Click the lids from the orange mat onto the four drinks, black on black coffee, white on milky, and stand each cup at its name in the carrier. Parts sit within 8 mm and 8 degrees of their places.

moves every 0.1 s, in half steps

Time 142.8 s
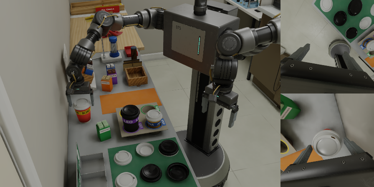C535 R415715533500600500400500499104e445625585 L564672449500600500435500576110e624586461

Re499518497
R502504501
hold
R500500500500500500497
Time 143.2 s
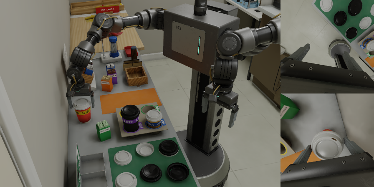C535 R415717533500600500400500499104e445628585 L565672449500600500435500576110e624586461

R500500500500500500497
R500500500
R500500500500500500497
R499498502500500500497
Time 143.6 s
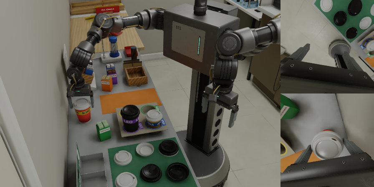C535 R415717533500600500400500499100e445628585 L565672449500600500435500576110e624586461

R501500503500500500497
R500498500500500500497
R500500500500500500497
R500500500500500500497
